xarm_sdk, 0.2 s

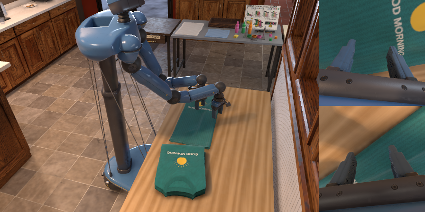R 621 -77 887, 0 0 -100, -68 -73 0, 64. L 511 26 887, 0 -1 -100, 68 73 -1, 62. Base. Camera 307 -1558 2034, -5 81 -58, 100 3 -4
right.set_servo_cartesian([621.2, -76.7, 886.9, 179.8, -0.1, -43.1])
right.set_gripper_position(577)
left.set_servo_cartesian([511.2, 26.1, 887.1, -179.7, 0.2, 136.8])
left.set_gripper_position(564)
base.move(0.0, 0.0, 0.0)

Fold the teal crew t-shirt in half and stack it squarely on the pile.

right.set_servo_cartesian([621.4, -77.3, 886.7, 179.8, -0.1, -43.1])
left.set_servo_cartesian([511.4, 25.6, 886.9, -179.7, 0.2, 136.8])
base.move(-14.3, -46.3, 6.0)
